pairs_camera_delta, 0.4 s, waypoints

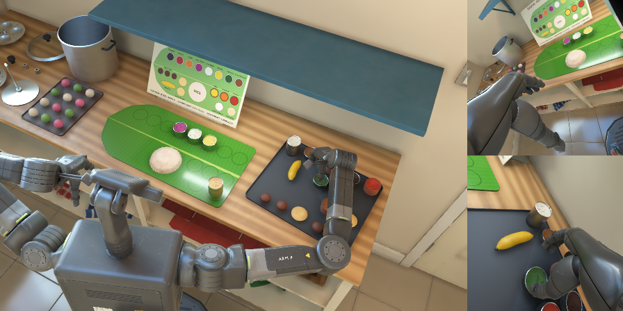R 300 50 1499, -3 59 81, -14 -80 58, 67, tips 15 6 124, 24 88 125, 6 88 125, -10 40 66, -21 39 59. L -418 80 1155, -3 60 80, -11 79 -60, 96, tips 15 12 123, 21 -106 124, 4 -106 125, -13 -107 122, -28 -104 102. Base. Camera 1307, 3 -60 -80

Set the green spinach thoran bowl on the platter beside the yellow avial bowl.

R: position x=+25 y=+14 z=+0 rotation rx=-0.1 ry=+0.1 rz=-0.2 grip=-1 thumb thumb_x=+0 thumb_y=-1 thumb_z=+0 index index_x=+0 index_y=+0 index_z=+0 middle middle_x=+0 middle_y=-1 middle_z=+0 ring ring_x=+0 ring_y=+0 ring_z=+0 little little_x=+0 little_y=+0 little_z=+0 | L: position x=+0 y=+0 z=+0
